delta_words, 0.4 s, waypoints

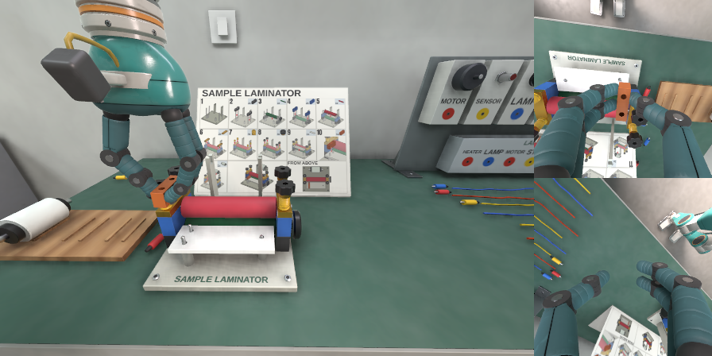R 384 35 183, -1 100 1, -70 0 -71, 34, tips 0 -26 145, 12 25 147, -12 25 147. L -129 108 199, -4 100 0, -100 -4 -5, 10, tips 0 14 145, 12 -12 146, -12 -13 146. Base. Head 0 26. Camera 265, 0 44 90, 100 0 0

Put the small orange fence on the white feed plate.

R right 0 open 1t500500500i500500500m500500500 L right 3 down 48 tipaway 0 close 10t500484493i500518492m500513495 B500500500 E500500
